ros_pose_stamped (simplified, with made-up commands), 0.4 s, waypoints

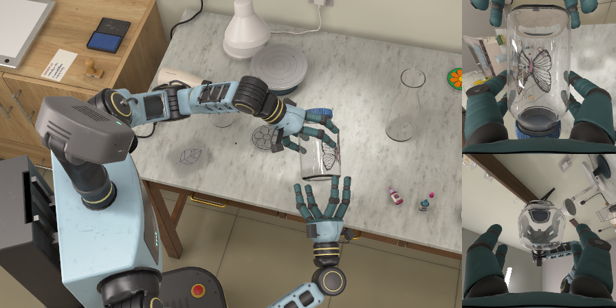R 515 45 211, 20 92 34, -58 39 -71, 112, tips 19 -64 131, 19 65 131, -19 63 131, -19 -63 131. L 535 149 244, 64 -26 -72, -61 40 -68, 76, tips 18 45 131, 19 -47 131, -19 -48 131, -19 46 131. Camera 264 -606 1501, 4 52 -85, 97 -22 -9
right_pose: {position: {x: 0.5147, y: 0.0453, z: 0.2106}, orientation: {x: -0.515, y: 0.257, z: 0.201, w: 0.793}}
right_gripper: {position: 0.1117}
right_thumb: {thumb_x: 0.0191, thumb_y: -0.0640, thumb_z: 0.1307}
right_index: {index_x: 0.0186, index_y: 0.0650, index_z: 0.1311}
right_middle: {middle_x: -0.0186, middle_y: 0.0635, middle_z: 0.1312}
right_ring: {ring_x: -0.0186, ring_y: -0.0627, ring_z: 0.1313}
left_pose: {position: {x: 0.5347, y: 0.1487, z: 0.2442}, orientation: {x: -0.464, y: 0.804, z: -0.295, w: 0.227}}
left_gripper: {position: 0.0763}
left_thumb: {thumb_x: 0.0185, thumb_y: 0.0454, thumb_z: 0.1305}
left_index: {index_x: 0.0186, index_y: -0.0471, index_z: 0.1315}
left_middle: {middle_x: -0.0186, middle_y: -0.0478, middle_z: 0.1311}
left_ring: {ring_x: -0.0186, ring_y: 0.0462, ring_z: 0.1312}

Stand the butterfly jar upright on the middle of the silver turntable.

right_pose: {position: {x: 0.5044, y: 0.0007, z: 0.1946}, orientation: {x: -0.516, y: 0.258, z: 0.205, w: 0.791}}
right_gripper: {position: 0.1102}
right_thumb: {thumb_x: 0.0191, thumb_y: -0.0630, thumb_z: 0.1309}
right_index: {index_x: 0.0186, index_y: 0.0635, index_z: 0.1314}
right_middle: {middle_x: -0.0186, middle_y: 0.0634, middle_z: 0.1314}
right_ring: {ring_x: -0.0186, ring_y: -0.0634, ring_z: 0.1314}
left_pose: {position: {x: 0.5571, y: 0.2464, z: 0.2442}, orientation: {x: -0.529, y: 0.789, z: -0.115, w: 0.292}}
left_gripper: {position: 0.0613}
left_thumb: {thumb_x: 0.0185, thumb_y: 0.0083, thumb_z: 0.1228}
left_index: {index_x: 0.0186, index_y: 0.0077, index_z: 0.1154}
left_middle: {middle_x: -0.0186, middle_y: 0.0085, middle_z: 0.1139}
left_ring: {ring_x: -0.0186, ring_y: -0.0087, ring_z: 0.1139}
